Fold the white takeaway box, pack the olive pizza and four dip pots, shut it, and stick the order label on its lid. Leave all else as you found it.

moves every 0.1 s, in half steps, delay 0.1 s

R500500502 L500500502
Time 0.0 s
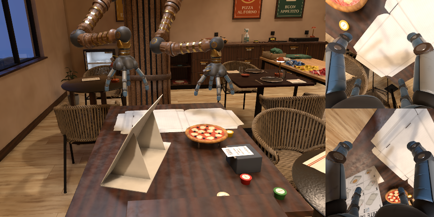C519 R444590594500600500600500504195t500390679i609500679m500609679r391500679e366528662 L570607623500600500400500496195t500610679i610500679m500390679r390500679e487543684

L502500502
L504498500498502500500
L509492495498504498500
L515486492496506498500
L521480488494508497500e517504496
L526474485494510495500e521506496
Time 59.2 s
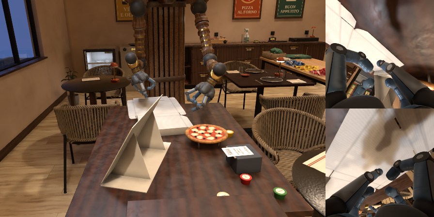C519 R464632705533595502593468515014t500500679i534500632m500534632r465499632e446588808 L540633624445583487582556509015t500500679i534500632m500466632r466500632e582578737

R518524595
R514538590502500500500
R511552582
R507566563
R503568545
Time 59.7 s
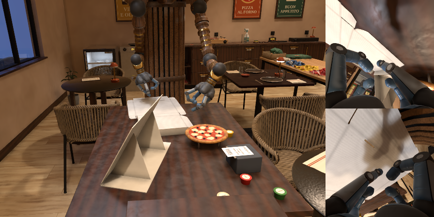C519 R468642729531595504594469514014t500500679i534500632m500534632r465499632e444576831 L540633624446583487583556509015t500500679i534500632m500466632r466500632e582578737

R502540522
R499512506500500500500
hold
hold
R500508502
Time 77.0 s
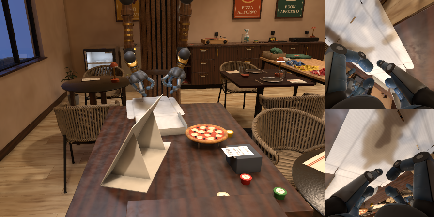C519 R466632695533594502594467511014t500500679i534500632m500534632r465499632e426572796 L512629706465592484587539531015t500500679i534500632m500466632r466500632e537570823

R565560511502494498500 L570540558504482502500e517486560
R551570510 L560550555504484504500e518484556
R528562505 L539566549500490504500e515484546
R508548503 L518582538498496504500
R498540502 L505594525498498504500
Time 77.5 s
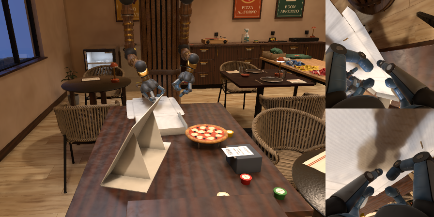C519 R480648698533594505593466514014t500500679i534500632m500534632r465499632e427571793 L528643720464591481581541543015t500500679i534500632m500466632r466500632e541566836

R496538502 L494592513
R498524500 L481558504
Rt500495503 L468520498
Rt500491506 L462502496
R502510504t500489507 L464500496
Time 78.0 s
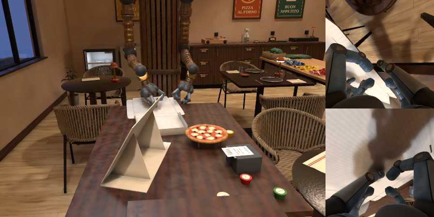C519 R479653697534594505593466514007t500508674i534500632m500534632r465499632e427571793 L523658722463591480580542543015t500500679i534500632m500466632r466500632e541566835

Rt500488507 L480500498
Rt500488507
Rt500487507
Rt500485508 L500502500
Rt500484509 Lt500499500
Rt500482510
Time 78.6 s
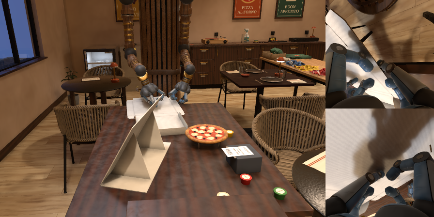C519 R479652697534594505593466514007t500507674i534500632m500534632r465499632e427571793 L519658721463591480580542543015t500501679i534500632m500466632r466500632e541566835

Rt500481510 L498500500
Rt500483509 Lt500501500
Rt500482509 Lt500498499
Rt500481509 L498502500t500498499
Rt500478510 Lt500498498
Rt500479510 Lt500500499
Rt500475512 L500496500t500499499
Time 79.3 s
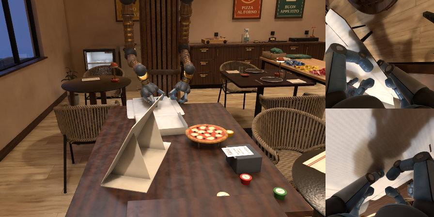C519 R479652697534594505593466514008t500506675i534500632m500534632r465499632e427571793 L519658721463591480580542543015t500500679i534500632m500466632r466500632e541566835

L500490500
Rt500474512 L500484500t500498499
Rt500473512 L502478500
Rt500472512 L500472500500506500500t500496498
Rt500471513 L496466496500514498500
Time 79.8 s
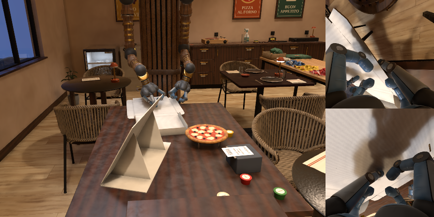C519 R480652697534594505593465514010t500505676i534500632m500534632r465499632e427571793 L519654721463591480580542543019t500505681i534500632m500466632r466500632e541566836

Rt500471513 L491466489502522496500
Rt500470513 L486466484502526496500
Rt500469513 L480470480502526496500t500489495
L476474479502526496500t500488494
L470478477501524494500t500486493
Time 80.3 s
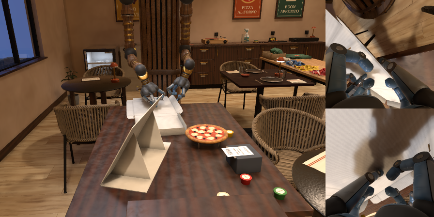C519 R479651697534594504593465514012t500502677i534500632m500534632r465499632e427571793 L516647719463592489589538526025t500510684i534500632m500466632r466500632e544569828

Rt500470512 L464484478501520492500t500484492
Rt500470512 L460492481501514492500t500483491
L460500483501508492500t500481490
L459508485t500480489
L462514484498500498500t500480488
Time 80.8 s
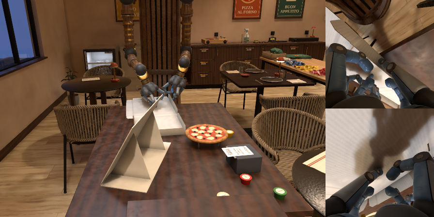C519 R479651697534594504593466514014t500500678i534500632m500534632r465499632e427571793 L509645715469595496594531514020t500505681i534500632m500466632r466500632e545571820

Rt500471511 L465524486t500481488
L471538491500500502500
Rt500472511 L475538493t500491493
Rt500475510 L476530495t500493494
Rt500477510 L478510500
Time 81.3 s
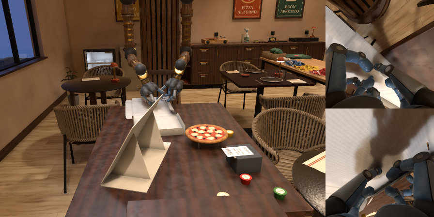C519 R479650696534594503593466514018t500496680i534500632m500534632r465499632e427571792 L505649713470595496594530514002t500488670i534500632m500466632r466500632e544571817

Rt500481509 L479486506500500498500t500499499
L495468511501500494500t500501501
Rt500477509 L525460511501500494500t500503503
L545464527501500492500t500505504
L548474558503500488500t500511507e500486556
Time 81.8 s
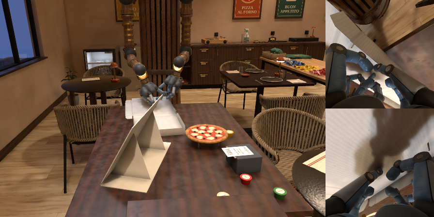C519 R478651696534594504593466514015t500500678i534500632m500534632r465499632e427571793 L507641715473596496595528514003t500489671i534500632m500466632r466500632e545570821

R507524513502500500500 L539486583504500486500t500510507
Rt500473511 L528496596502500486500t500508505
L515506600501500488500t500503502
Rt500475510 L509514598503500490500
L496526586503500490500
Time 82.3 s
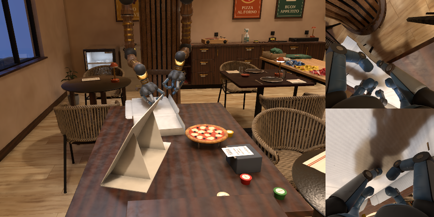C519 R479650696534594504593466514017t500497679i534500632m500534632r465499632e427571792 L515639738483599497598517514015t500500679i534500632m500466632r466500632e547563844

R505528513t500477510 L478542568501500488500
Rt500479509 L461538546501500488500
Rt500479509 L449514520
Rt500481508 L444496496
Rt500482508 L446492478
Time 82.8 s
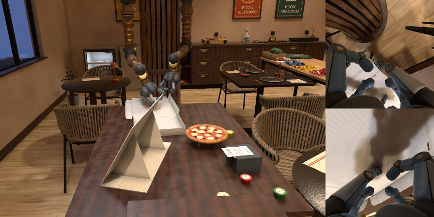C519 R478651696534594504593466514016t500498678i534500632m500534632r465499632e427571792 L506645751492600498599509515015t500500679i534500632m500466632r466500632e548561848

Rt500481509 L456494463e479524453
Rt500482509 L469496450
Rt500484508 L484498444
Rt500487506 L500500446
Rt500486506 L513502453t500499499
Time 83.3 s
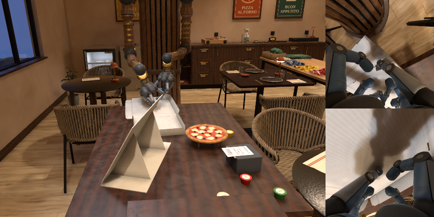C519 R478651696534594504593466514014t500500679i534500632m500534632r465499632e427571793 L497643739492600498599508515015t500501679i534500632m500466632r466500632e544567834

L522504464
L521506478
Rt500485508 L509504489500500500500
Rt500486507 L502502498
Rt500485508
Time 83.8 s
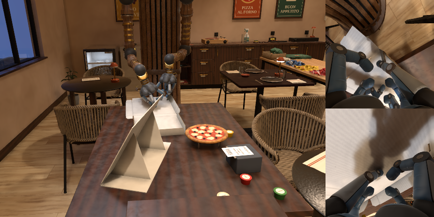C519 R478651696534594504593466514012t500503677i534500632m500534632r465499632e427571793 L501644732491600499599509514014t500499678i534500632m500466632r466500632e544568830

Rt500484508 Lt500501501
Rt500483508
hold
hold
Rt500482508
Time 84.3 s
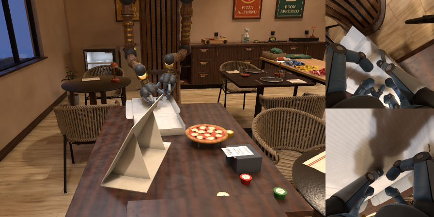C519 R478651696534594504593466514012t500502677i534500632m500534632r465499632e427571793 L501644733492600499599509515015t500500679i534500632m500466632r466500632e544568830

L502504500
Rt500484508 Lt500501501
Rt500483509
Rt500484508 Lt500501500
Rt500485508 Lt500499499
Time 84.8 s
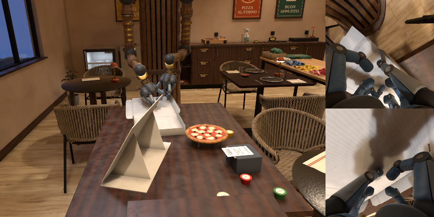C519 R478651696534594504593466514012t500502677i534500632m500534632r465499632e427571793 L501644733492600499599509515015t500500679i534500632m500466632r466500632e544568830

Rt500484508 L500498502
L497482512500500504500t500501500
L498466518499500510500
L528456501498502518500t500502501
L563456477497506524500t500501501
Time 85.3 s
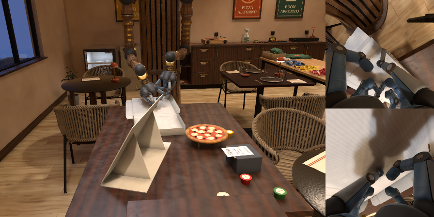C519 R478651696534594504593466514011t500503677i534500632m500534632r465499632e427571793 L504635733482598497597518513016t500501679i534500632m500466632r466500632e544567835

Rt500483508 L578468452499512524500
Rt500482508 L577484438500520518500t500499500
L571494423500524514500
Rt500481508 L560498416501526510500
Rt500480509 L544500408499524506500
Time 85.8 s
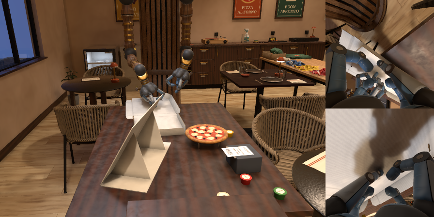C519 R478651696534594504593466514012t500502677i534500632m500534632r465499632e427571793 L522631717468595502595532496015t500500679i534500632m500466632r466500632e545571819

L531502405500522500500
Rt500482509 L519502400500522496500
Rt500481509 L516502397499522494500
L514502397497522494500
Rt500480509 L514502397497522494500
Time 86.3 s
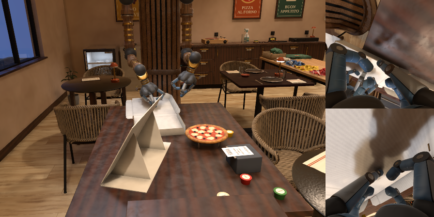C519 R478651696534594504593466514012t500502677i534500632m500534632r465499632e427571793 L528632689470595508592531475015t500500679i534500632m500466632r466500632e544572787

Rt500479509 L511504399497520494500
L509510400497520494500
L500526409495522491500
Rt500480509 L488542424493522487500
Rt500482509 L473562451491520487500
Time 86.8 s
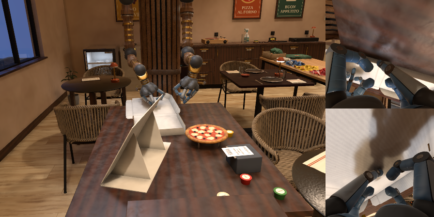C519 R479651696534594504593466514013t500501677i534500632m500534632r465499632e427571793 L529637664479597512586524456015t500500679i534500632m500466632r466500632e542566759

Rt500483509 L463572474489516487500
L457548485491516491500
Rt500479509 L457512489492518495500
L452492499494520495500t500501500
Rt500478509 L448490514494524495500t500501500
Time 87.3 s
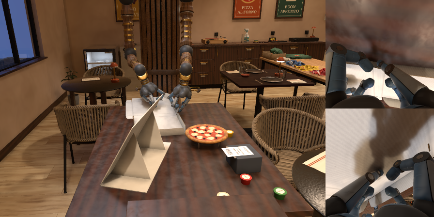C519 R479651696534594504593466514013t500502677i534500632m500534632r465499632e427571793 L518646658488599510578516440016t500501680i534500632m500466632r466500632e539564754

Rt500480510 L452492533494524497500
Rt500481509 L463496546496520498500t500498499
Rt500482509 L480502552498518498500t500497498
Rt500481509 L494506552498518498500t500496498
Rt500483509 L507510547496518498500
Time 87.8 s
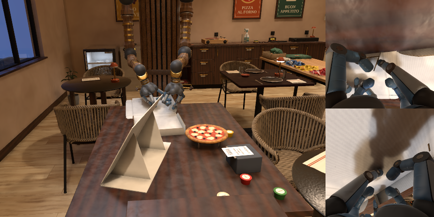C519 R479651696534594504593466514013t500502677i534500632m500534632r465499632e427571793 L510644669493599508565511425016t500501679i534500632m500466632r466500632e538568765

L516512540496516498500t500497499
L524512533498512498500
Rt500481508 L528512523500510500500t500499499
L521510512502506500500
Rt500479509 L508502505502500500500t500502500
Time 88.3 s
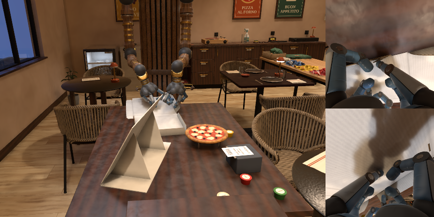C519 R479652697534594504593465514011t500503676i534500632m500534632r465499632e427571793 L515647677495600507556509418012t500497677i534500632m500466632r466500632e540570773

Rt500479510 L495476491502486500500t500503502
L488452481504474502500t500502501
Rt500480510 L498448478508470505500t500502501
Rt500481510 L514460481509472509500
Rt500482510 L522466484511472511500
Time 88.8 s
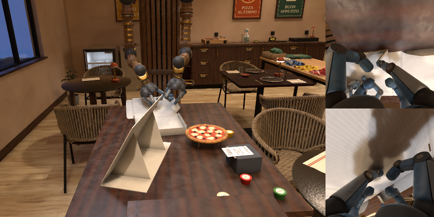C519 R479652697534594505593465514011t500503676i534500632m500534632r465499632e427571793 L515636673489599510572514432015t500500678i534500632m500466632r466500632e540569768

Rt500483509 L520468486509474509500
Rt500483508 L511480491506486505500
Rt500483508
Rt500484509
Rt500485508 L500500502500500500500
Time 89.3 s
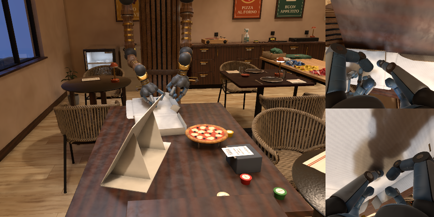C519 R479652697534594504593465514010t500504676i534500632m500534632r465499632e427571793 L518632671484598512578521441015t500501678i534500632m500466632r466500632e540568765

Rt500483509
Rt500484508
R505510507t500480509 L498502504500498502500
R508474501t500482508 L476504519502484504500
R507436495t500482508 L454506535502472504500
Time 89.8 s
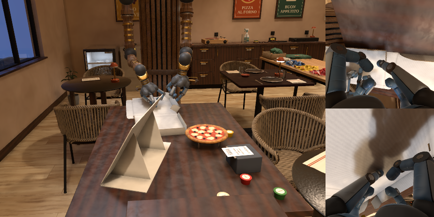C519 R480649697534594505593466514021t500494682i534500632m500534632r465499632e427571793 L516632672481598512581522446015t500501678i534500632m500466632r466500632e540569767

R484426496500504500500t500494503 L443506546502466504500
R457438507500508500500t500509497 L438504547501466506500
R430466518500512498500t500512495 L439504545501466508500
R409488524500514498500t500511495 L443506544501466508500
R396498527502516498500t500504498 L443506544501466506500
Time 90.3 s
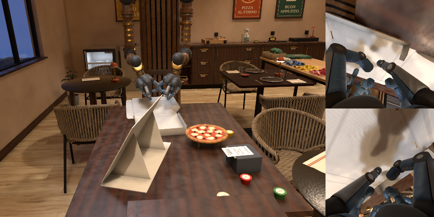C519 R466636699535594501593465506016t500498680i534500632m500534632r465499632e425572801 L499633683474596506593527475015t500501678i534500632m500466632r466500632e540572781

R394500528502516498500t500502499 L441506544501464506500
R396500529500516500500 L441506546501466508500
R396500529500516500500 L443506546501466508500
R396500529500518500500 L443514540501470506500
R398502529502518498500 L444528532501476506500
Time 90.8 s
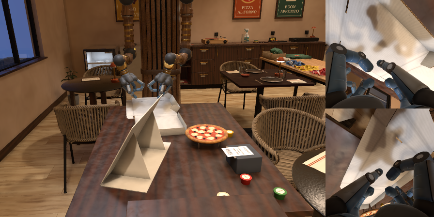C519 R437635706536593495593463491014t500500679i534500632m500534632r465499632e424573812 L482634694468595497595532506015t500501678i534500632m500466632r466500632e541573794

R404510529500514498500 L446550518502484504500
R416524531500512498500 L453568507500492504500
R442550532500508496500 L472564501
R468574531499504494500 L492548501
R489592525498502496500 L502540500
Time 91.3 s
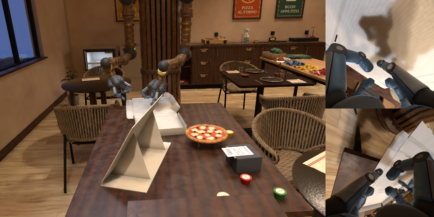C519 R418645713541591492589459482014t500500679i534500632m500534632r465499632e424573816 L472649696466594495593534514015t500501678i534500632m500466632r466500632e541573793

R502594516 L504538502
R519560510 L502524502t500499500
R532520506 Lt500503502
R538502506 L498512502500500498500t500506504
R536500506500500500500 Lt500508505
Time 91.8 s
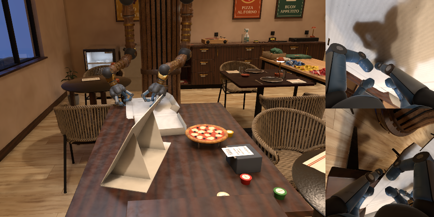C519 R424658716541591492589458482014t500500679i534500632m500534632r465499632e425573819 L473653696466594495593535514006t500491673i534500632m500466632r466500632e541573793

R522502502t500499500 Lt500510507
Rt500502499 Lt500512507
R506502503t500502499 L500510504t500514508
Rt500504498 Lt500515508
R502500502t500504498 Lt500516509
R498494502t500504497 Lt500517510
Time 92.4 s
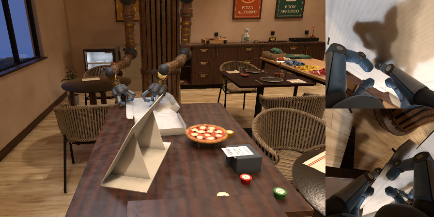C519 R426658716541591492589458482017t500497680i534500632m500534632r465499632e425573819 L473653696466594495593535514007t500492674i534500632m500466632r466500632e540573793

R492488501500502500500t500505497 Lt500518510
R492480501t500505497 Lt500521511
R494472499500498500500t500505497 Lt500523511
R500468496500490502500 Lt500521511
R507466493500482504500t500507496 Lt500522511
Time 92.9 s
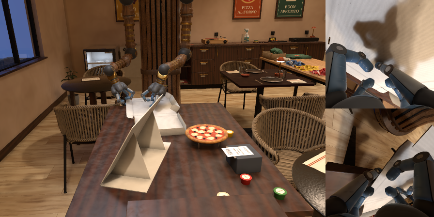C519 R424653716541591493590458484019t500495681i534500632m500534632r465499632e425573819 L472652696465594495593535514008t500493675i534500632m500466632r466500632e541573793

R515466490500476504500t500508496 Lt500525512
R519468488502472504500
R526470485502474504500t500510495 Lt500524511
R532474483499476506500t500513493 Lt500524511
R538482488499478506500t500515492 Lt500525511
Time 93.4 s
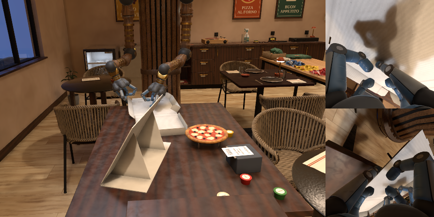C519 R429646714537593502593463505024t500490683i534500632m500534632r465499632e424573814 L472652695465594494593535514011t500496676i534500632m500466632r466500632e541573793

R541488491499480508500t500516491 Lt500527511
R541496493499488508500t500517491 Lt500527512
R543504495499496506500t500517491 Lt500527512
R541512497498500504500t500516491 Lt500524511
R539520496t500517490 Lt500526511
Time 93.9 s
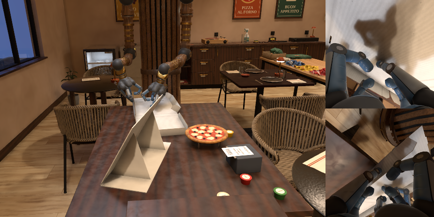C519 R438645713530595504594470513016t500498680i534500632m500534632r465499632e424573813 L472651695465594494593535514013t500498677i534500632m500466632r466500632e540573793

R534532498t500516490 Lt500527511
R530540499
R526536501t500509494 Lt500524511
R524524503t500506496 Lt500524510
R521500508500498500500t500505497 Lt500523510
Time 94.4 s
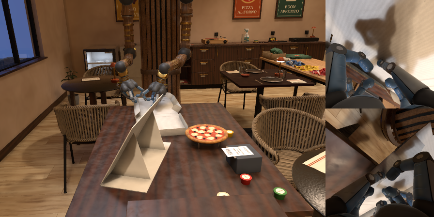C519 R440649712530595504594470513004t500510672i534500632m500534632r465499632e424573812 L473650695466594494593535514016t500501679i534500632m500466632r466500632e540573793

R517480514500498502500t500503498
R493466511500500504500t500503498
R461462508499500506500
R440468530501500510500t500498501
R433480559500500514500t500492505
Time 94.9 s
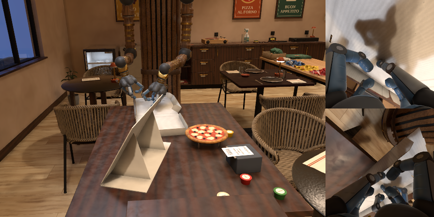C519 R434640716525597503596475514003t500511672i534500632m500534632r465499632e425573817 L473651695466594494593535514014t500499678i534500632m500466632r466500632e541573793

R441496580498500516500t500490506 Lt500524510
R454512587498500516500t500492505
R479534580498500516500t500496502
R505548565500500516500t500498501e514484570 Lt500523510
R531530546501500512500
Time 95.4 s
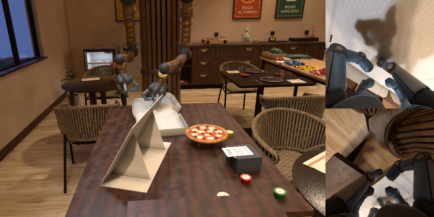C519 R425644736511599501598489514014t500500678i534500632m500534632r465499632e428570838 L473651695466594494593535514015t500500678i534500632m500466632r466500632e541573793

R549504526 Lt500522510
R556494504
R558494484 Lt500521509
R548494465
R537498454
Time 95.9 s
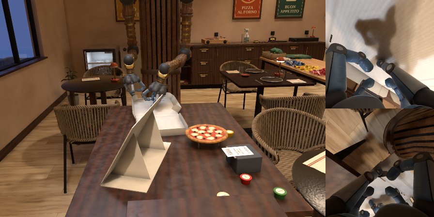C519 R438643736508600501599492514015t500499679i534500632m500534632r465499632e428570838 L473651695466594494593535514015t500500678i534500632m500466632r466500632e541573793

R522500450 Lt500519509
R506502450t500501499
R493504455
R488504464t500501500 Lt500518509
R490504481 Lt500519509
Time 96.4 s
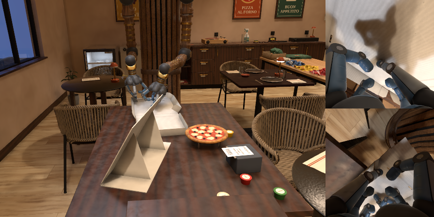C519 R440643723508600502599492514013t500501678i534500632m500534632r465499632e427572826 L473651695466594494593535514013t500498678i534500632m500466632r466500632e541573793

hold
R498502500t500499500 Lt500521509
hold
Lt500522509
Rt500498501
